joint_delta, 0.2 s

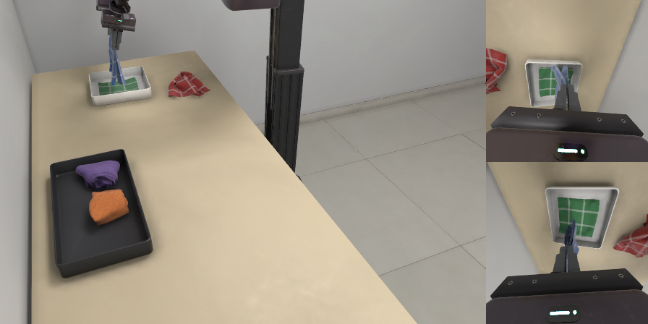R joints 87 48 -93 95 -64 0 33, 553 -159 237, 20 29 -94, -95 -19 -26, 3. L joints 100 13 -110 91 -64 -5 86, 533 -11 236, 28 -8 -96, 95 15 26, 2. Torso joints 847. Base. Camera 388 1525 803, -17 -79 -60, -98 21 0

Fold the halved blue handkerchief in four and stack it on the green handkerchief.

R500502500501500500500501 L500498500500499500501501 B500500500
